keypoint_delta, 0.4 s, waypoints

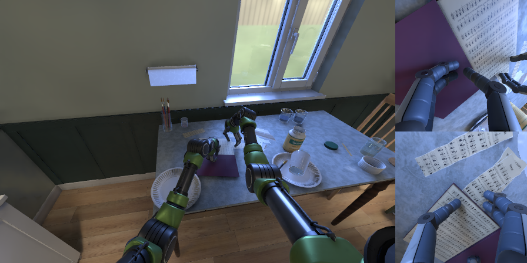R 203 625 735, 4 100 8, 73 3 -68, 40, tips 0 -8 144, 12 49 147, -12 49 147. L 98 618 596, 25 91 33, 56 -41 72, 8, tips 0 13 145, 12 -13 146, -12 -12 147. Camera 1398, 0 60 80, 100 0 0

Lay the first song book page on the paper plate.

R501496477508503486502498492t500502501i500500500m500500500 L500503501502499502497503496t500500500i500498501m500497501
